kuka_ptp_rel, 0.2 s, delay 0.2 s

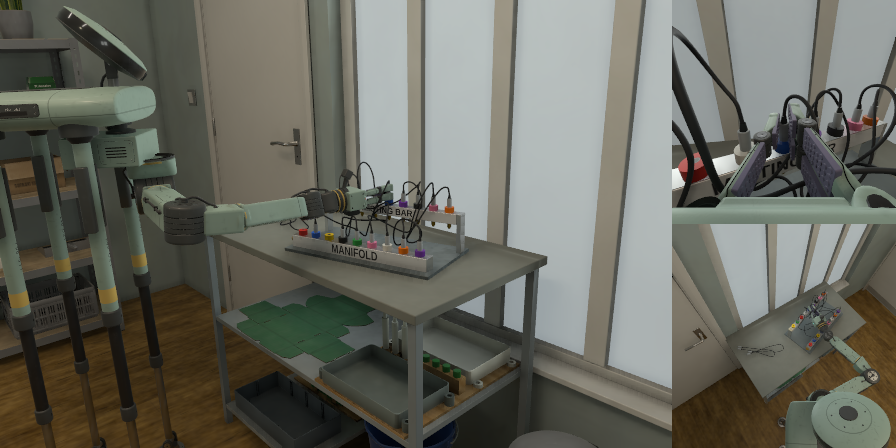R joints 70 90 -95 113 -21 -18 -71, 886 5 960, 89 45 1, 45 -89 1, 10. Torso joints 573. Base. Camera 689 -1544 1313, 3 96 -27, 100 -4 -4

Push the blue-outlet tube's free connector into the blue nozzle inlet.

PTP_REL {A1 -0.08, A2 -0.26, A3 -0.03, A4 0.07, A5 -0.31, A6 -0.30, A7 -0.16}
GRIP(23.5)
